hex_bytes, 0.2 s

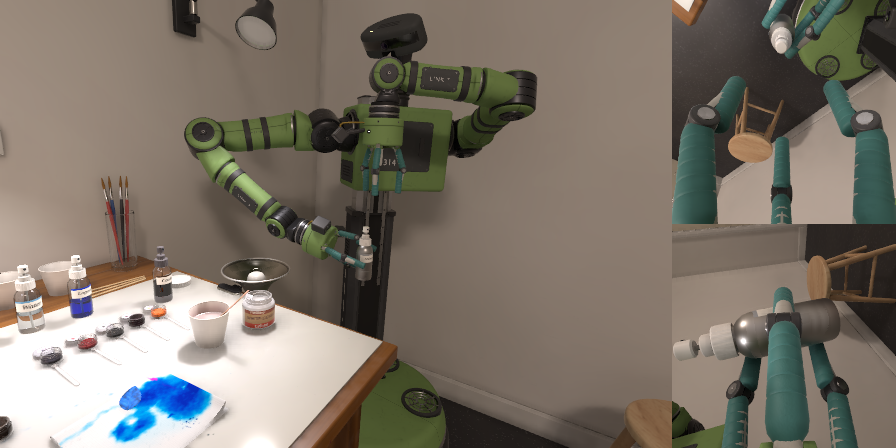R 78 263 774, 88 25 -41, -40 84 -36, 50. L 99 101 776, 2 100 -1, -64 2 76, 70. Camera 353, 1 23 97, 100 -5 0

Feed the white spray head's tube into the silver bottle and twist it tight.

93F8F569778F8BD83BE187FE7FD7FC800800800507
